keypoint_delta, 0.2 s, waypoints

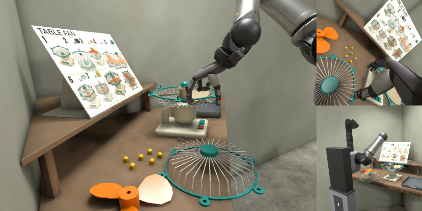R 125 147 553, 0 100 -1, -86 0 50, 67, tips 12 0 105, 20 79 106, 5 79 105, -8 33 55. Base. Camera 1096, -1 27 96, 100 4 0

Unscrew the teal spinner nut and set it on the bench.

R493464560491501490510501515t500500500m500500500r500500500 B500500500
